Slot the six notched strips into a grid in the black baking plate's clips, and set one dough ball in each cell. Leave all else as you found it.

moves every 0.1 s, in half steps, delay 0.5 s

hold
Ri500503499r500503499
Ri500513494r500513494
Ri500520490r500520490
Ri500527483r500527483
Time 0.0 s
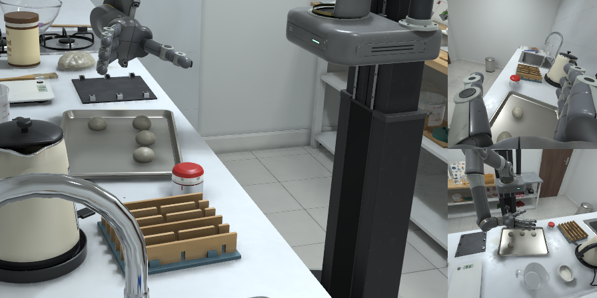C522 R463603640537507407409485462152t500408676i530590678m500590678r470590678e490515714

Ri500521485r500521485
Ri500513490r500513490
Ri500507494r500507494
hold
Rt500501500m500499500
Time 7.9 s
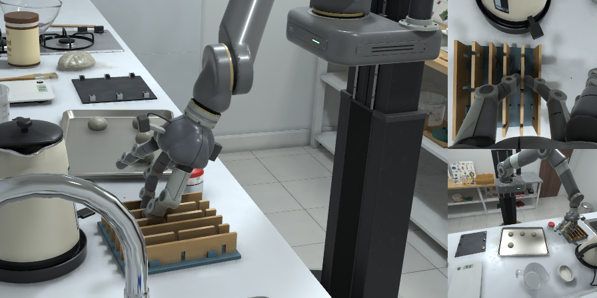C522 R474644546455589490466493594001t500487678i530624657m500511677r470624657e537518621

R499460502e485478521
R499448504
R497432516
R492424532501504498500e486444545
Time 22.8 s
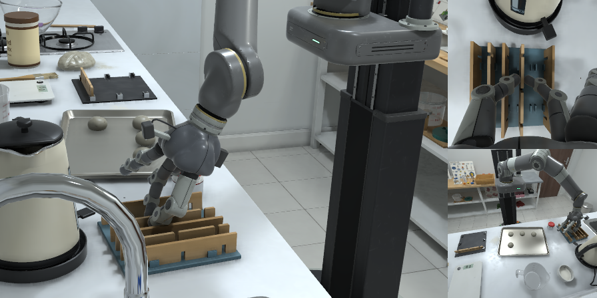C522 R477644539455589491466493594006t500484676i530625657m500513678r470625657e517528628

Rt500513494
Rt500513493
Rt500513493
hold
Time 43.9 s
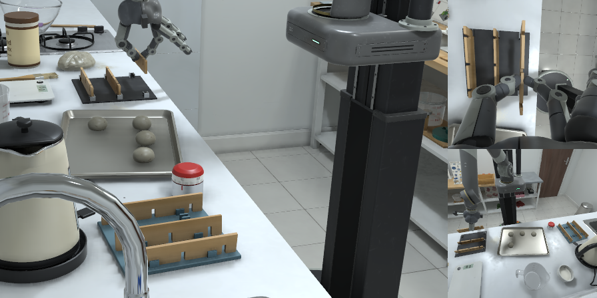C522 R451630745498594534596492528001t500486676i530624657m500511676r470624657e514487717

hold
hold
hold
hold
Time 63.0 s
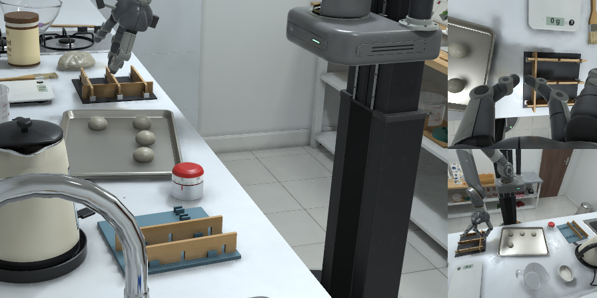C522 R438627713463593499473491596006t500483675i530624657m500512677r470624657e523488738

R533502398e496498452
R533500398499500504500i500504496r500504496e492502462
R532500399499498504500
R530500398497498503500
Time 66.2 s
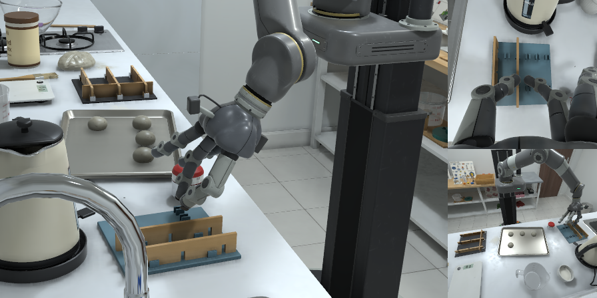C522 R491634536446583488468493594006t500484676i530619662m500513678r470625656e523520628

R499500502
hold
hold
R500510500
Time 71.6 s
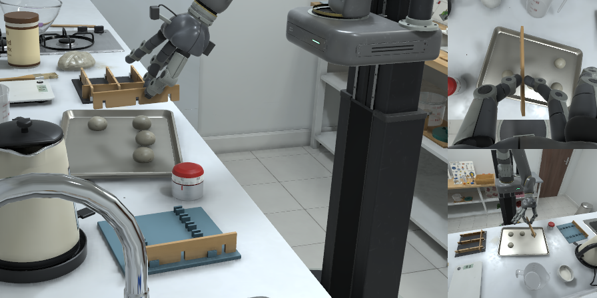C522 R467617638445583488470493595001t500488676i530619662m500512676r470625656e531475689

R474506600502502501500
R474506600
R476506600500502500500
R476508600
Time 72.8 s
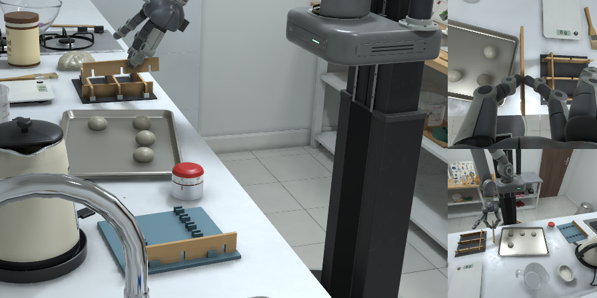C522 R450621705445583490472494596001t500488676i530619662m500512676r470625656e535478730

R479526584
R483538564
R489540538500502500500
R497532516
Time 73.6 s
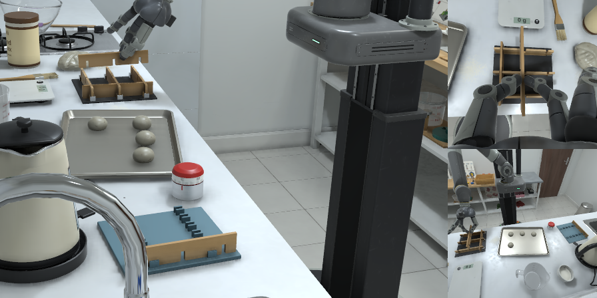C522 R441629746445583490473493596001t500488676i530619662m500512676r470625656e538492758

hold
hold
hold
R500506497502500501500
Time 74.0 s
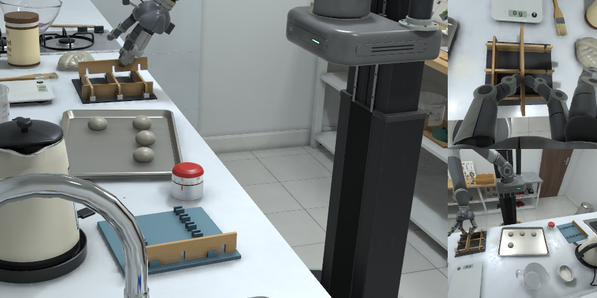C522 R440633749445583491474493596001t500488676i530619662m500512676r470625656e536496761

R498512496503502503500
R497512497
R498510499
R500508500
R500508500
R500512500
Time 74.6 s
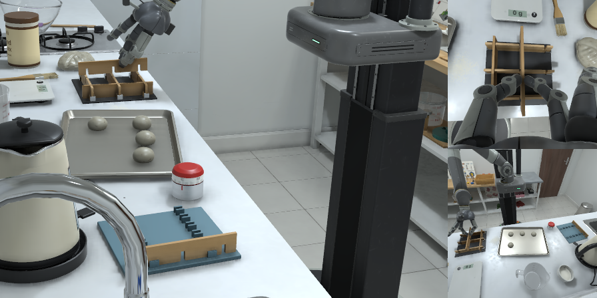C522 R440634748444583492474492596001t500488676i530619662m500512676r470625656e536496760

R500518500
R500516500
R500512500
R500510500
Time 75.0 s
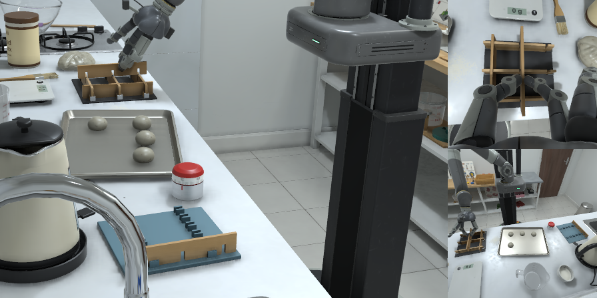C522 R440636748444582492475492597001t500488676i530619662m500512676r470625656e534498761

R501512498
R501516498
R500518500
R500516500
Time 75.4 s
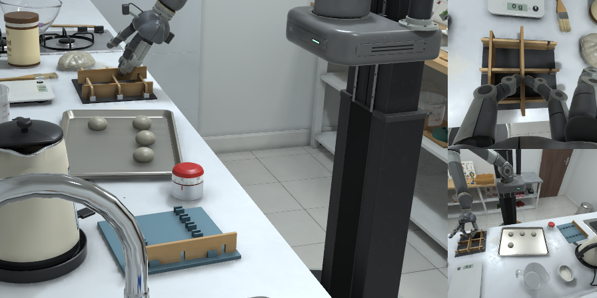C522 R440640748444582492475492597001t500488676i530619662m500512676r470625656e533500762

R500510500
R500506500
hold
hold
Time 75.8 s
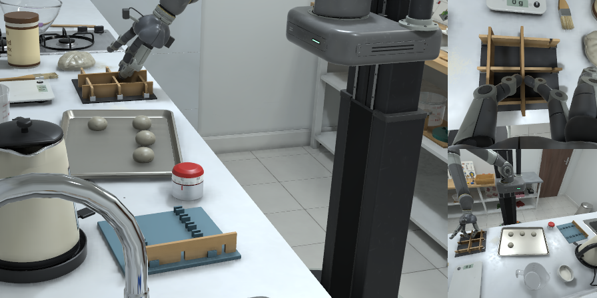C522 R440643748444582492475492597001t500488675i530619662m500512677r470625656e531502763

hold
hold
Rt500493498i500501499m500505499
hold
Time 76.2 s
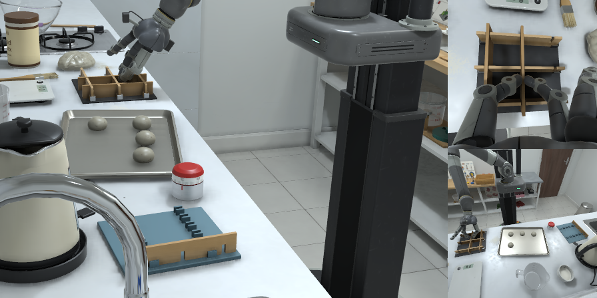C522 R440645748444582493475492597001t500488675i530619662m500512676r470625656e530504764

Rt500493498m500505499
Rt500490500m500507500
Rt500492502m500507502
Rt500495502m500505502
Rm500502502
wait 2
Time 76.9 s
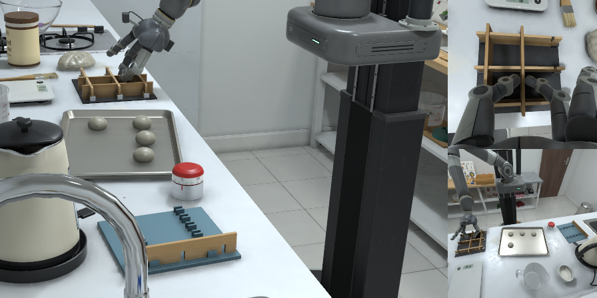C522 R440645748444582493475492597010t500483673i530617664m500516675r470625656e530504764

hold
R501482498t500503500i500508493m500496500
R501460498t500509500
R502434491t500504500m500495500
R504422477t500504500m500496500
R511440446t500504500i500504496m500496500
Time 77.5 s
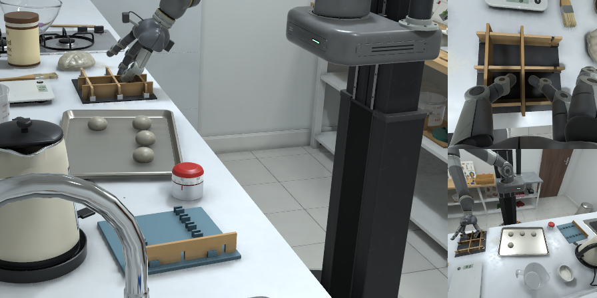C522 R440645748444582493475492597024t500475675i530616664m500523678r470625656e530504764

R518466413499498502500t500501500m500498499r500499501
R520486397t500506498i500502499m500489496r500496504
R522496396t500502500i500504496m500496499r500499501
R522500393499498502500t500508497i500501499m500488496r500496503
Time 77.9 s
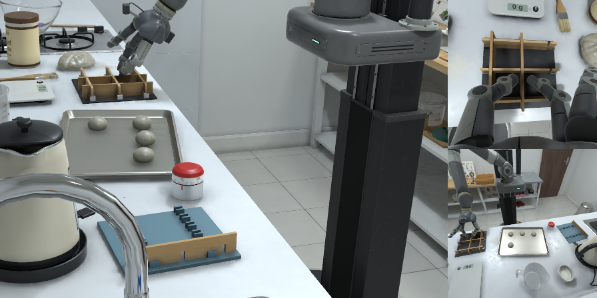C522 R440637747444582493475492597015t500480675i530620661m500519678r470625656e534498761

R523500394t500499501i500503497m500504502r500501499
R522500396t500503499i500499501m500496499r500502498
R522500396499498502500t500498502i500502498m500505503r500503497e472492446
R523502394m500504502r500505496e473496449
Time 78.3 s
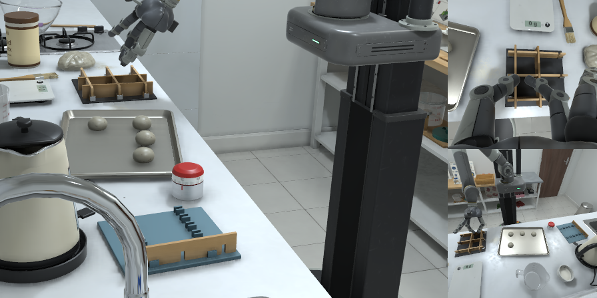C522 R443628731443582492475492596007t500483675i530621661m500513677r470624657e534488749

R523500394e471496442
R522498396r500505496e472496437
R523500394499498502500r500504496e473500436
R523500394r500502498e474504434
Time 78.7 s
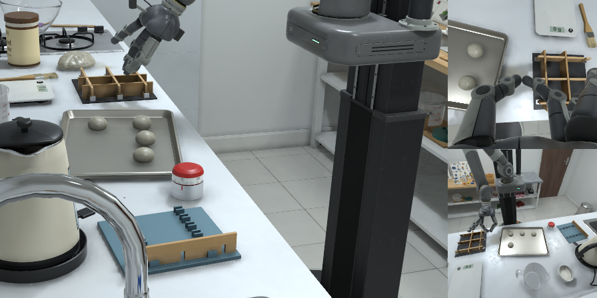C522 R448627708442581491474492596000t500486674i530623658m500509676r470620661e528484736

R523500394499498502500
R520500394
R520500394
R522500396500498503500
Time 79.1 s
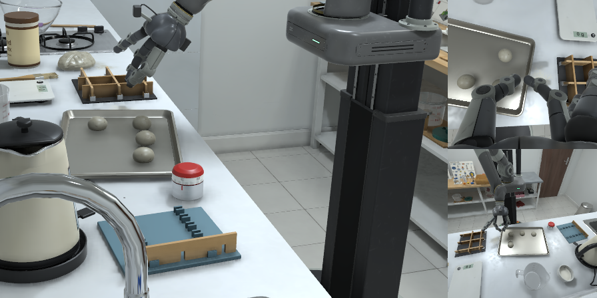C522 R453628684442581490474492596005t500485676i530625657m500513678r470623659e522483723

R525500396e480516436
R523500394
R522500396499498502500
R523498394
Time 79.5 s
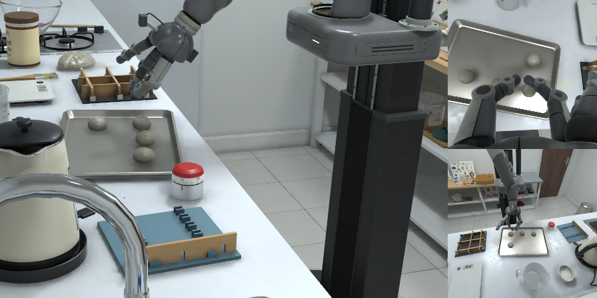C522 R457628661441580489473493596005t500485676i530625657m500513678r470624657e516484708

R525498396e488522436
R525500396499498502500
R523500397
R525500396499498502500
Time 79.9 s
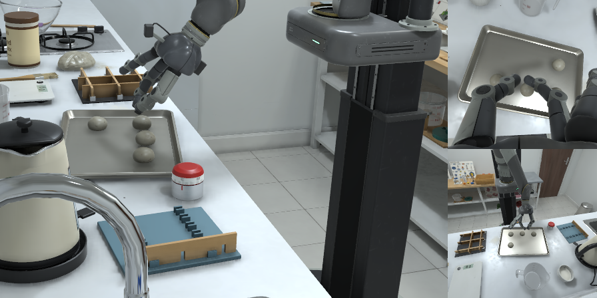C522 R462628638440579489472493596005t500485676i530625657m500513678r470625657e512487693

R527500395e498532436
R527500395497498503500e497534438
R526500397e503534437
R529498397e507534435
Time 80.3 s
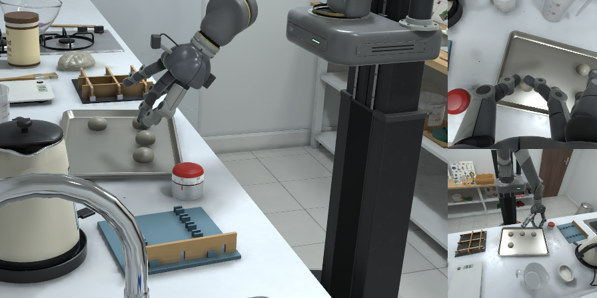C522 R467628614439579488471493595005t500485676i530625657m500513678r470625657e510491678

R530498398499498502500e511536436
R532500399e514538436
R534500400499498502500e517542436
R536498397e521542437
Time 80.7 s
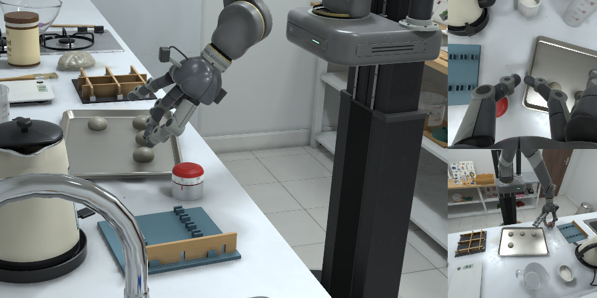C522 R473628591439578487470493595005t500485676i530625657m500513678r470625657e510498663

R538500399497498503500e524544437
R539500400e528546438
R541500401e533550439
R542500400496498502500e537552440
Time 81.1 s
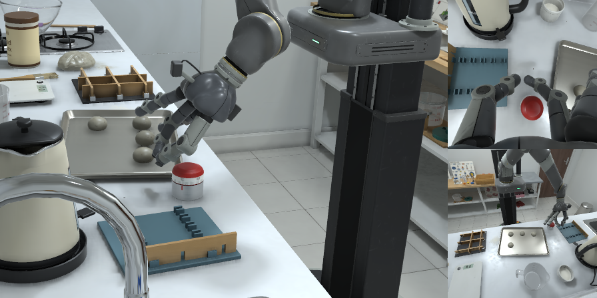C522 R479628568438577486470493595005t500485676i530625657m500513678r470625657e512506649

R540504406e540554442
R534522422497498503500e536562447
R525542442e530560457
R511546468e517546473
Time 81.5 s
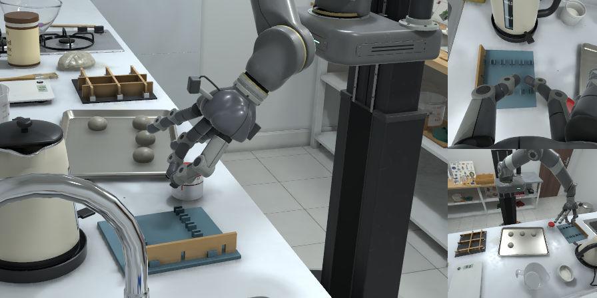C522 R487628546437576485469493595005t500485676i530625657m500513678r470625657e517516634

R503536487
R498520499
hold
hold
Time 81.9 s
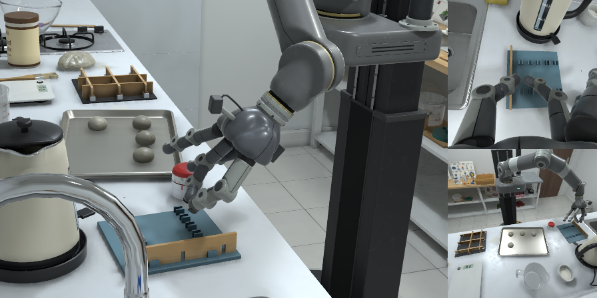C522 R495630525437576485469493595005t500485676i530625657m500513678r470625657e526530621

hold
hold
R500512503500498500500
R500522503
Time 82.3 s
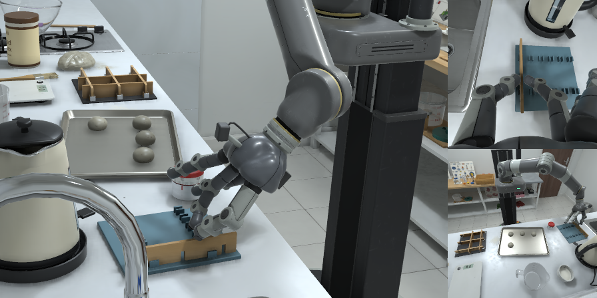C522 R497638521436575484469494595005t500485676i530625657m500513678r470625657e528537617

R499524502
R500518500
R502516501
R500514500
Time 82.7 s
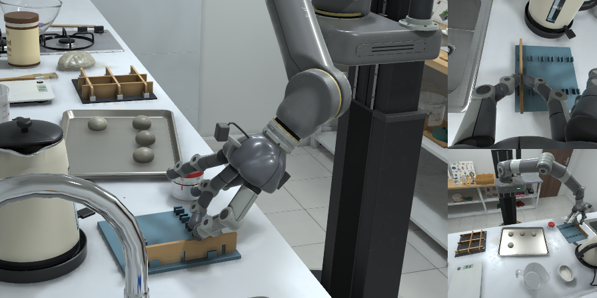C522 R497638521436575483468494595005t500485676i530625657m500513678r470625657e528537617

hold
hold
hold
hold
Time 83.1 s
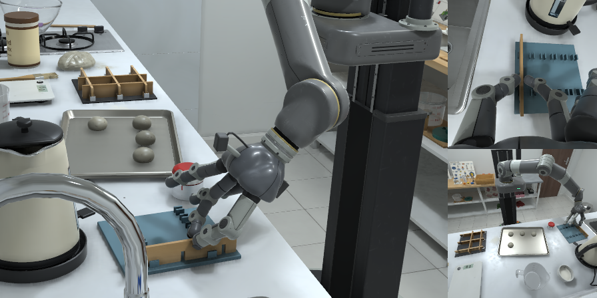C522 R497642521436575483468494594005t500485676i530625657m500513678r470625657e528539616

Rt500503500m500490496
Rm500489496
Rt500504499m500489495
Rt500506498m500489495
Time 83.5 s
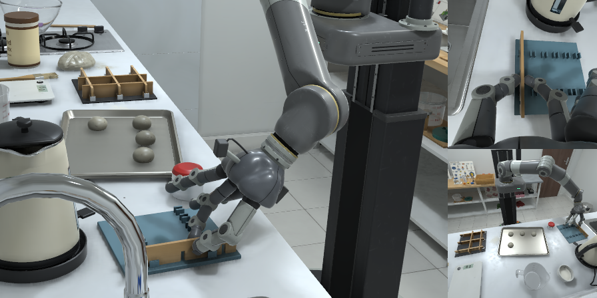C522 R497644521436575483468494594005t500485676i530625657m500513678r470625657e528541616

Rt500509497
Rt500511496
Rt500513495
Rt500514494
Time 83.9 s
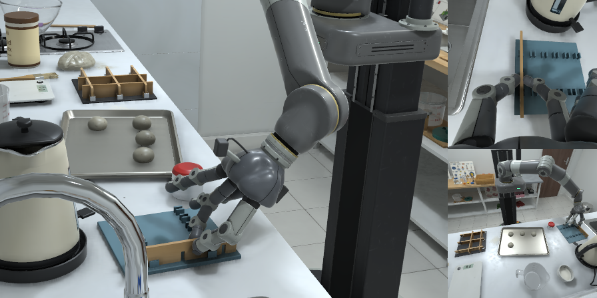C522 R497644521436575483468494594002t500484677i530625657m500510677r470625657e528541616

hold
hold
R502488501
R502474501
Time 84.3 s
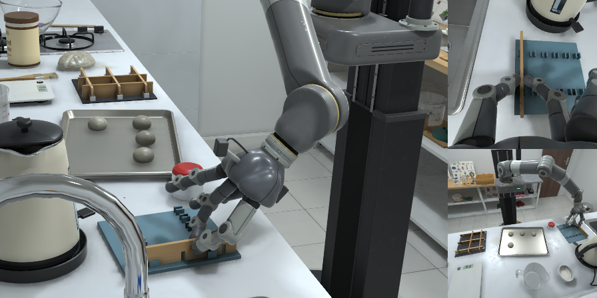C522 R497644521436575483468494594001t500486677i530625657m500510677r470625657e528541616

R499458502
R498446506
R491428521
R484424544
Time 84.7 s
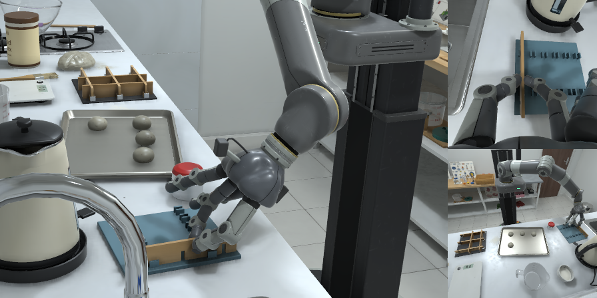C522 R497644521436575483468494594001t500487676i530625657m500511677r470625657e528541616

R474442569e467428556
R466470591e462434562
R462486601501502498500e465438564
R461490603e469442565
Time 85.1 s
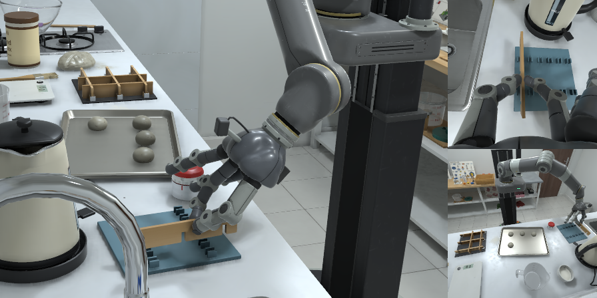C522 R497634522436575483467494594001t500488676i530625657m500512677r470625657e528535618

R463492604e475448565
R461492603503502500500e479450566
R461492603e483454564
R461492603e486454567
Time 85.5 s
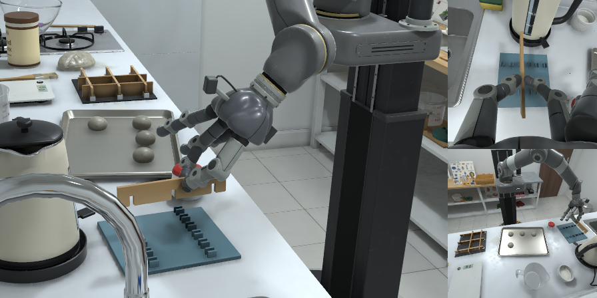C522 R491623538436575482467495594001t500488676i530625657m500512677r470625657e521519630

R462492601500504500500e492458566
R462492601e495460566
R464492603e498460568
R464492603e502462567
